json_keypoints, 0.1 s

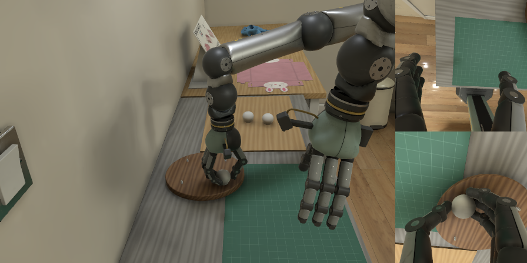R 651 -43 48, 0 0 -100, 97 24 0, 36, tips 0 -23 144, 23 17 145, 0 30 147, -23 21 146. L 484 259 225, 25 -1 -97, 0 -100 1, 126, tips 0 76 145, 23 -74 147, 0 -74 147, -23 -74 147. Base. Camera 599 802 617, 12 -88 -45, -99 -10 -7
{"right": {"points": [650.9, -42.5, 168.4, 624.2, -49.2, 48.4, 678.2, -36.1, 48.5], "thumb": [0.0, -23.4, 144.1], "index": [23.0, 16.9, 144.6], "middle": [0.0, 29.9, 147.0], "ring": [-23.0, 21.3, 146.1]}, "left": {"points": [453.6, 260.1, 341.5, 483.8, 185.7, 226.2, 484.3, 331.8, 224.6], "thumb": [0.0, 75.7, 144.9], "index": [23.0, -74.0, 146.6], "middle": [0.0, -74.0, 146.6], "ring": [-23.0, -74.0, 146.6]}, "base": [0.0, 0.0, 0.000]}

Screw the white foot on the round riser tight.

{"right": {"points": [649.9, -41.5, 168.4, 630.9, -35.9, 48.3, 669.7, -45.8, 48.5], "thumb": [0.0, -14.3, 141.2], "index": [23.0, 17.0, 144.6], "middle": [0.0, 15.7, 143.9], "ring": [-23.0, 16.0, 144.7]}, "left": {"points": [453.6, 260.0, 341.3, 483.7, 185.6, 226.1, 484.2, 331.7, 224.4]}, "base": [-0.1, -0.1, 0.000]}
